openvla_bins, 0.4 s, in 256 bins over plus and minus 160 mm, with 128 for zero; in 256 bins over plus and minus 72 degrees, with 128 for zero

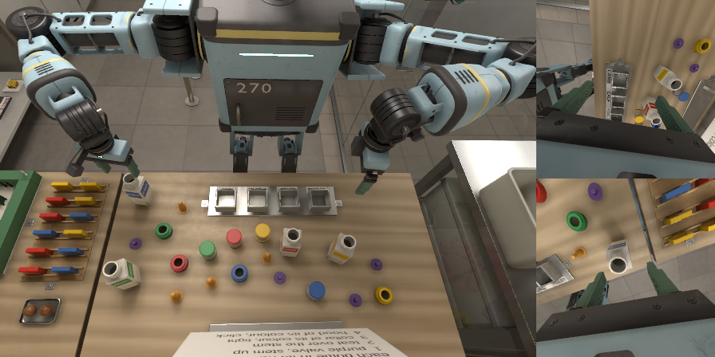R -406 -22 788, -5 48 87, -99 -14 2, 72. L 230 -23 718, -4 48 88, -10 87 -48, 110. Base. Camera 863, 4 -48 -88

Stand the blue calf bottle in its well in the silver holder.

132 133 133 128 128 128 167 128 128 128 128 128 128 255 128 128 128
